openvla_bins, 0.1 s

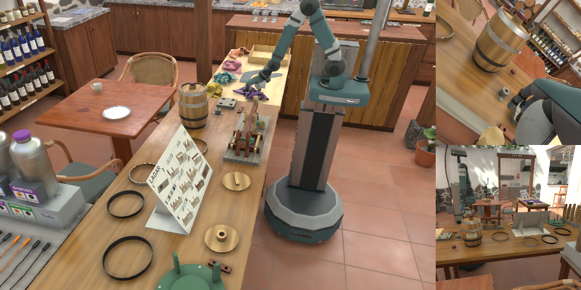R 206 -301 1951, 0 82 57, -94 -20 28, 50, tips 7 1 123, 15 90 126, 6 43 74. Base. Camera 1049, 0 -82 -57

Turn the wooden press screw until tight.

125 130 125 128 127 127 102 130 129 128 128 128 128 128 128 128 128 128 128
